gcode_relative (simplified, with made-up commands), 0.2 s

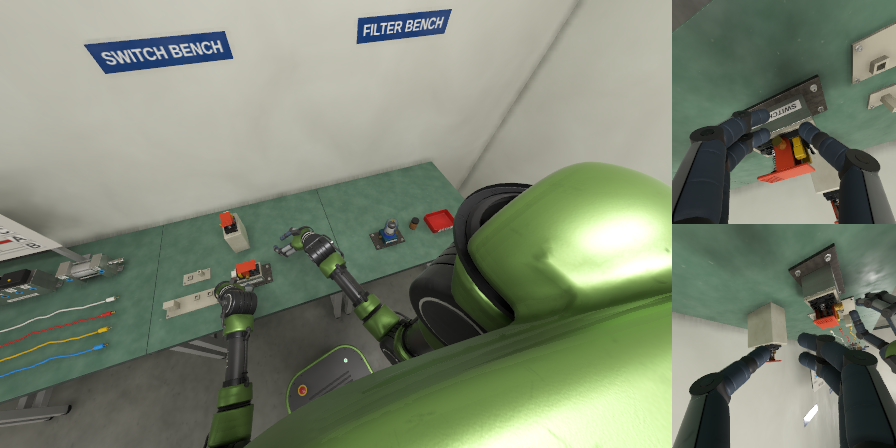R 581 -76 980, 54 61 -58, -74 67 1, 30, tips 0 -24 145, 12 23 147, -12 23 147. L 536 126 889, 43 -15 -89, 66 73 20, 30, tips 0 25 145, 12 -23 147, -12 -22 146. Base. Camera 96 -37 1732, 50 -29 -82, -51 -86 0

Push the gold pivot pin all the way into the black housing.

T1 G91 G1 X-0.5 Y0.1 Z0.3 A0.0 B0.0 C0.0 S30.1
T2 G91 G1 X-17.7 Y13.9 Z22.2 A0.0 B0.0 C0.0 S59.4
T2 M100 (thumb) 0.0 4.6 0.1
T2 M100 (index) 0.0 -4.5 0.0
T2 M100 (middle) 0.0 -4.8 -0.2
